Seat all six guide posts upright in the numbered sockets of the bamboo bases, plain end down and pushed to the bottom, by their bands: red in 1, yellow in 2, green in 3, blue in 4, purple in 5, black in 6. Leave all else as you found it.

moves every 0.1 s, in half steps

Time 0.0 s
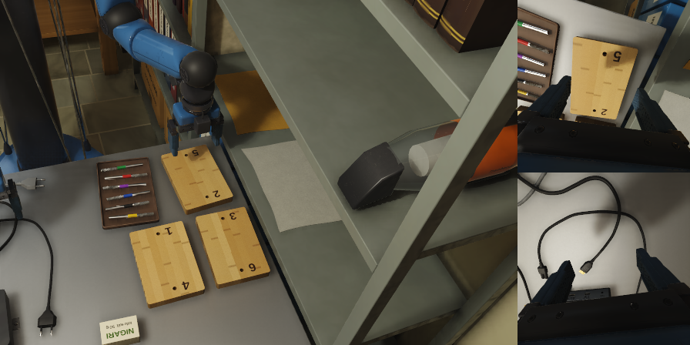C549 R392739406500600500590500543094e346692471 L489738469500600500590500543094e439697529

L500500500500500500460
R489500496 L498500497501496502460
R473498488 L492498493501490504460
R468500485 L486500486502482509500
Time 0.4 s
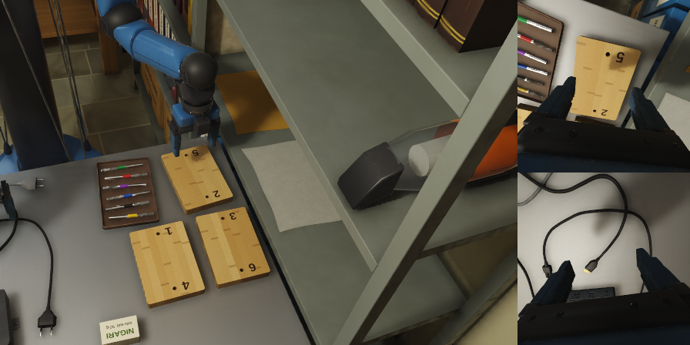C549 R388738405500600500591500543094e345692471 L488739468498600501588502548074e439697528

R473500488 L480504478506474513460
R481500492 L474508474505468516460
L474510474505468516464
L474512474505468516500
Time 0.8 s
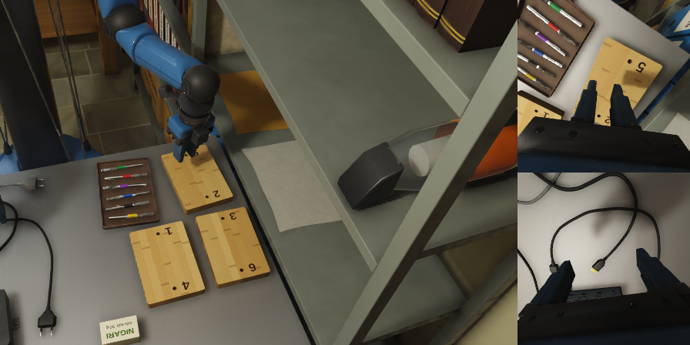C549 R385739403500600500590500543094e344693471 L482741462485599503574509567017e442695523

L473512473505468516500
L472512474505468516500
L473512473505468516500
L473512473505468516500
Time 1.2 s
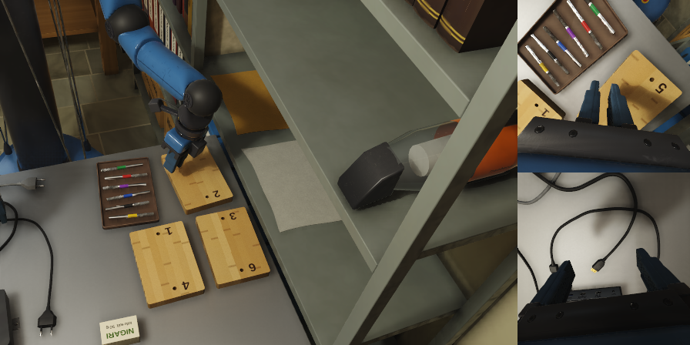C549 R385739403500600500590500543094e344693471 L477743457474596503556513582016e444693519

L473510473505468516500
L473508473507468518500
L473506473507468518500
L473504473505468516500
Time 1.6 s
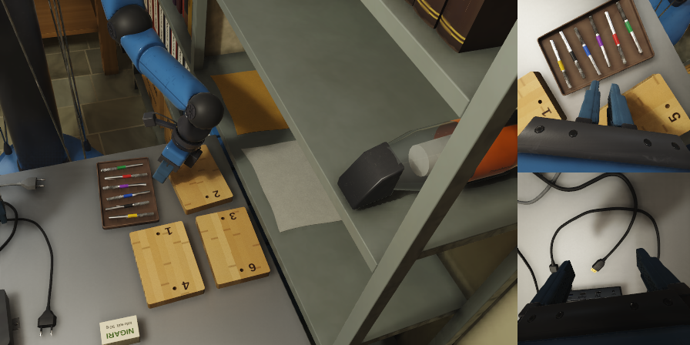C549 R385739403500600500590500543094e344693471 L470746450459591499529514595016e446690515

L473504473505470516500
L474504474505470516500
L476504476508468517500
L478504476508468517500
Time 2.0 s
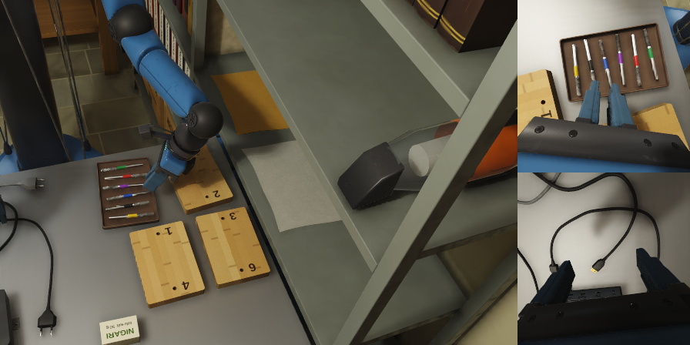C549 R385739403500600500590500543094e344693471 L464747444449586493503510599016e447689513

L480502478507468518500
L482504481505468516500
L488506484507470515500
L491508489506474513500
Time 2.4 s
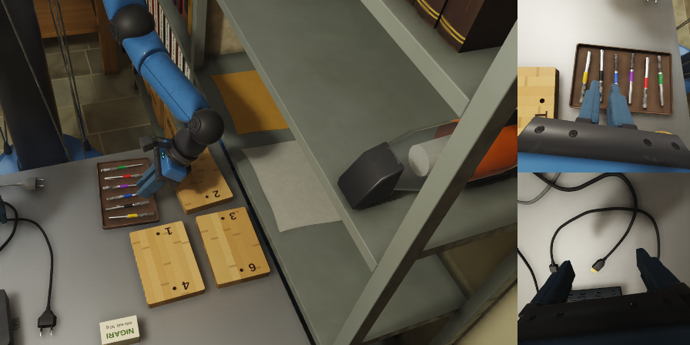C549 R385739403500600500590500543094e344693471 L461748440442580484479504598016e448689513

L495508494504478512500
L498508497505484509500
L499504498502490506500
hold
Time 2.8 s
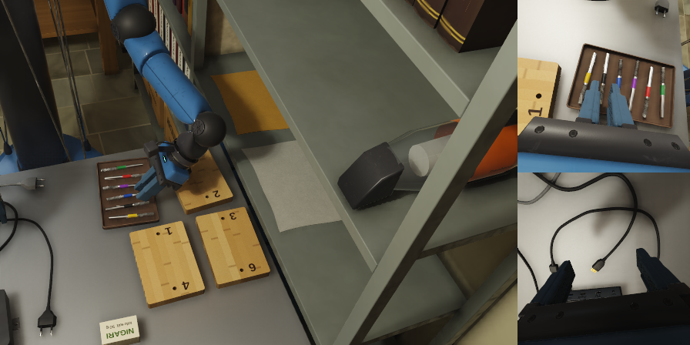C549 R385739403500600500590500543094e344693471 L460749439439577480468500595016e449689513

L500500500
L500500500
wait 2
L497508500
L490522498500502500500
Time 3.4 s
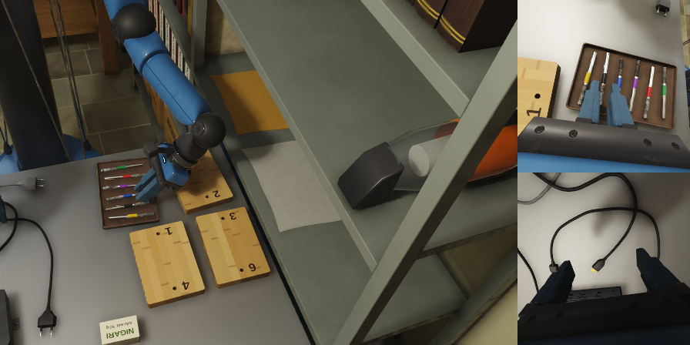C549 R385739403500600500590500543094e344693471 L460751439439576480469500595016e449689513

L488528497
L488528497
L490522498
L493514498
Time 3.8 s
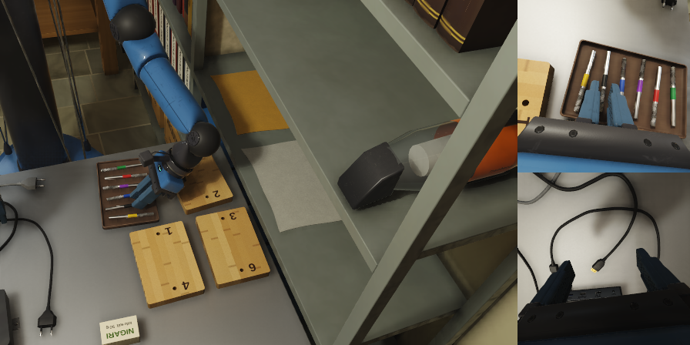C549 R385739403500600500590500543094e344693471 L458757438439576480469500595016e449688512

L496508498
hold
hold
L498500501500500500484
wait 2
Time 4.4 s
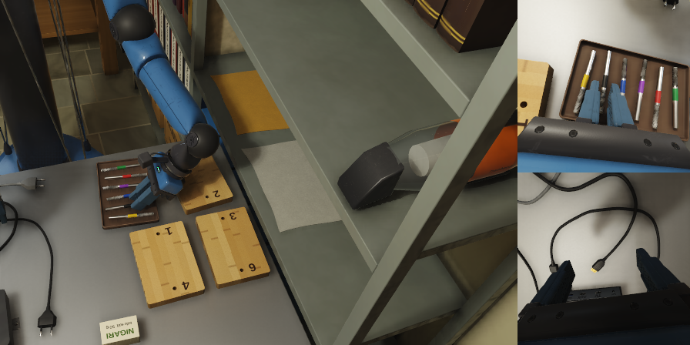C549 R385739403500600500590500543094e344693471 L457757438439577480469500595016e449688511

hold
hold
hold
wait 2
L500492500498504494500
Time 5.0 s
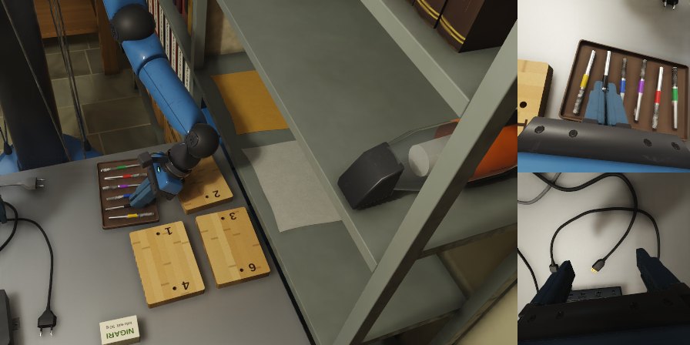C549 R385739403500600500590500543094e344693471 L457757438439576480469500595007e449688511

L503482500496510488500
L507472497492514481500
L512464493489518473500
L517464489487520472500
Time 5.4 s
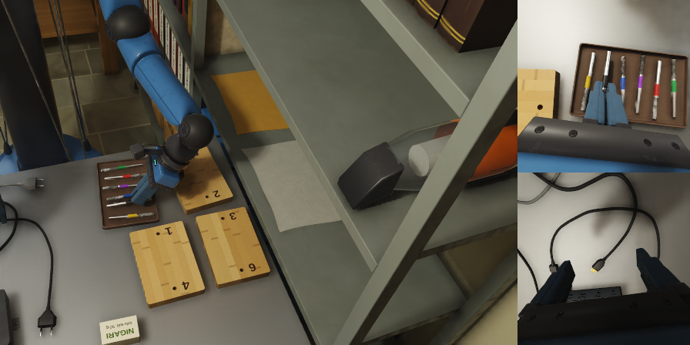C549 R385739403500600500590500543094e344693471 L459752437449584481480509598007e445690514

L525466483487520472500
L531472481489522473500
L537474476487522472500
L543476473487520472500
